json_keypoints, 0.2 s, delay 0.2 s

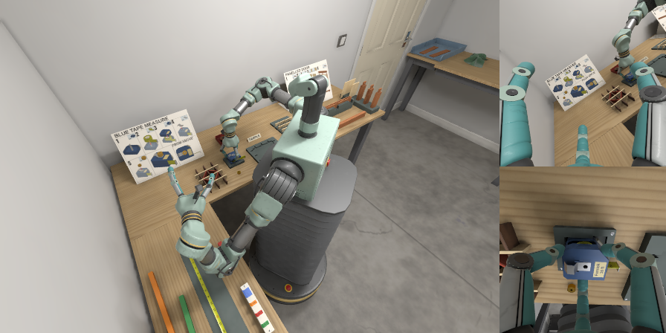R 466 -146 53, 0 0 -100, -85 -53 0, 60, tips 0 -37 146, 33 19 146, -34 19 146. L 340 320 373, 66 -75 -7, -75 -66 3, 142, tips 0 82 147, 71 -41 147, -71 -41 147. Base. Camera -97 663 979, 33 -60 -73, -89 -45 -3
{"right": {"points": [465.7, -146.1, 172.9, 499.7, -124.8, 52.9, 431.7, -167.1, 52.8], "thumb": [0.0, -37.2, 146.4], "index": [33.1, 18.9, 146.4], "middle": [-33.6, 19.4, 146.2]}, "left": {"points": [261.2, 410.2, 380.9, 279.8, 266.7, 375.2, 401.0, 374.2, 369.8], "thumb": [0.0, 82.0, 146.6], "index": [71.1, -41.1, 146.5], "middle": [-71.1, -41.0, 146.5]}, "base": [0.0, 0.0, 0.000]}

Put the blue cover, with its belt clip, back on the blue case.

{"right": {"points": [466.9, -145.3, 166.6, 494.0, -127.4, 46.6, 439.5, -163.0, 46.6], "thumb": [0.0, -24.2, 142.7], "index": [16.4, 8.6, 140.7], "middle": [-16.6, 9.9, 140.8]}, "left": {"points": [261.1, 410.1, 380.9, 279.7, 266.6, 375.1, 400.9, 374.1, 370.0]}, "base": [0.0, 0.1, 0.000]}
